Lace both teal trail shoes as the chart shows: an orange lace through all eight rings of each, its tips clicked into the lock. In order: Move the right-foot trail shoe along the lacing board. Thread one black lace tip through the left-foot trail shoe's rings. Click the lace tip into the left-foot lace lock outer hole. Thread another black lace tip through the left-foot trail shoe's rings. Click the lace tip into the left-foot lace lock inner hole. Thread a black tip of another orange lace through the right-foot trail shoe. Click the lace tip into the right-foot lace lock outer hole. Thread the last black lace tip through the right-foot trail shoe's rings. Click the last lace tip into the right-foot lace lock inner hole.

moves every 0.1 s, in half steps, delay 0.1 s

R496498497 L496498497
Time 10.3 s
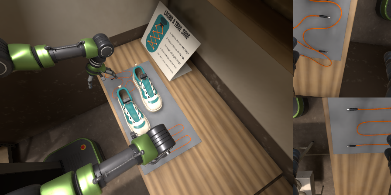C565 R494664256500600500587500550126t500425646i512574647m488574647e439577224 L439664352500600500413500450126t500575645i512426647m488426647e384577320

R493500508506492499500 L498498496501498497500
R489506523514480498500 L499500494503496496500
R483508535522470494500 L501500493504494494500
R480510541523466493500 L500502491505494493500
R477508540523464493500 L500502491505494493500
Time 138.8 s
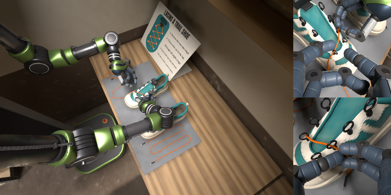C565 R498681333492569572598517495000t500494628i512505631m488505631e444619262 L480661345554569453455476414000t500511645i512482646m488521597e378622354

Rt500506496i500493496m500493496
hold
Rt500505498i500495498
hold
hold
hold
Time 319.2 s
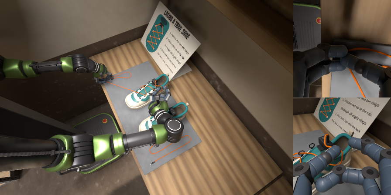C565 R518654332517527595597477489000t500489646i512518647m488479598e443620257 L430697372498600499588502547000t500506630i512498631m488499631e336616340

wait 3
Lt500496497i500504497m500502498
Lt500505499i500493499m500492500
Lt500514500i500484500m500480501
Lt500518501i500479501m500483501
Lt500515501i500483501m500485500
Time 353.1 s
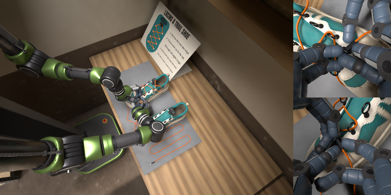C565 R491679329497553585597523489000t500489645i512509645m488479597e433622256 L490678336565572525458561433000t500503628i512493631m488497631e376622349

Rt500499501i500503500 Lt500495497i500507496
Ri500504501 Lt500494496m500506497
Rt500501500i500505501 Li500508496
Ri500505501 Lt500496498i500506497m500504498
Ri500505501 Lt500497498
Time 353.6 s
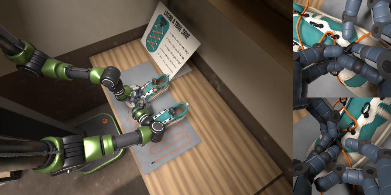C565 R491679328496553585597523489000t500489645i512514646m488479597e433622256 L490678336565572525458561433000t500503628i512493631m488497630e376622349

Lt500495496i500508496m500506497
Lt500494496
hold
hold
L495498503508500503500
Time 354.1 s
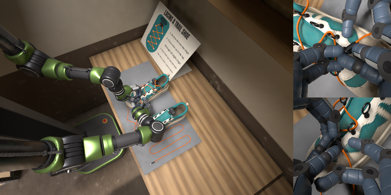C565 R491679329496553585597523489000t500490645i512517647m488479597e433622256 L490678336565572525458561433000t500503628i512493631m488497630e376622349

L495494507515500504500
L492490511521500507500
Rt500500501 L491488513523500507500t500495497i500506497m500505497
L494486514523500507500t500498499i500503498m500503499
L494486514523500507500
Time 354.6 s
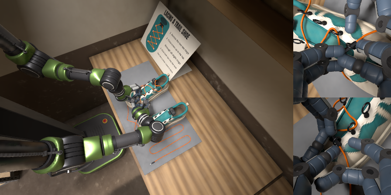C565 R491679328497553585597523489000t500488646i512517647m488479597e433622256 L489677338562570534456568441000t500503628i512495631m488497630e377622349

R499498498 L494484512525498506500
R498496496t500501499 L494484510525500506500
R497490490 L492486511515502495500
R496484487 L490490511502508481500t500502500i500500499m500499499
R494478487 L488492512492510469500
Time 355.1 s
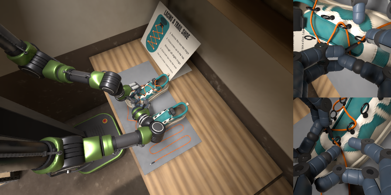C565 R491678327496553585597523489000t500490646i512517647m488479597e433622256 L488674341561566543454574451000t500503629i512495631m488497631e379622348

R491474491498502501500 L487492515485512460500t500501500i500501499m500500499
R487472500497504504500 L485490516485512456500t500496499i500503499m500504499
R484470508495506504500 L485492516485512456500
R480470514495508507500 L485492516489512454500t500498499i500502499m500502499
R479470517495508507500 L487492515490510456500t500501500i500501499m500500499
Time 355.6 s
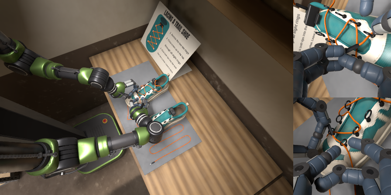C565 R489672327498555583596525486000t500490645i512517647m488479597e428622254 L486672344583547531475580446000t500503629i512495631m488497631e360622352

R480472518494508512500 L486492513493506461500i500500499
R481476520494508514500 L489492510494504469500t500499500i500501499m500501499
R484486523493506517500 L494494505498502481500t500498499i500502498m500502499
R486498522492506520500
R490504516494502516500 Lt500499500i500502499
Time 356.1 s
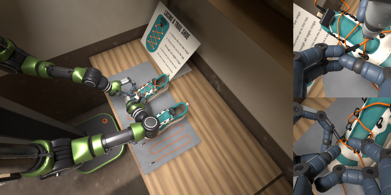C565 R485669332496560580592534479000t500490645i512517647m488479597e425622254 L484670346592530527489582444000t500504629i512495631m488496630e352621353

L497500499
L497500499
R498498501 Li500501499
Lm500501500
L497498499499502498500
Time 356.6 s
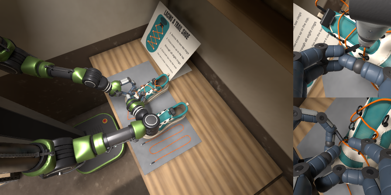C565 R485669333494561579590538478000t500490645i512517647m488479597e426622254 L484671346592530526489582444000t500504629i512495631m488496631e352621353

R498498501504502505500 L499496503497510490500
R498496501509504509500 L500494504498518481500m500501499
R498494501512506512500 L499492507500524473500
R497492504515506513500 L499490507503524470500
R497494504515506513500 L499488507508520465500
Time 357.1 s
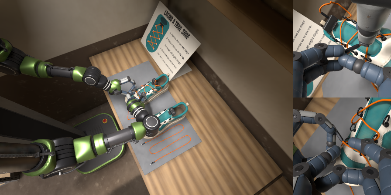C565 R485668333493555583587544478000t500490645i512517647m488479597e426622254 L485669347597518515493583445000t500504629i512495631m488496631e349620351

R497494504514506515500 L499488507509518464500
R497494504514506515500 L498488505516514464500
R497494504514506515500 L496486506519510466500
R495494503513506514500 L495486504524504466500
R496494502513504514500 L495486504524502471500
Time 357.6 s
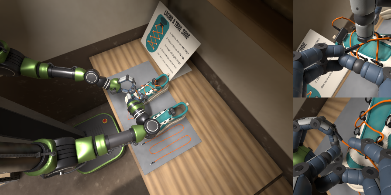C565 R484667334491546588581555480000t500490645i512517647m488479597e427622254 L485666348600494506508588452000t500504629i512495631m488496631e349620349

R496496502 L497492504519500480500
R498498501504502505500
hold
hold
hold
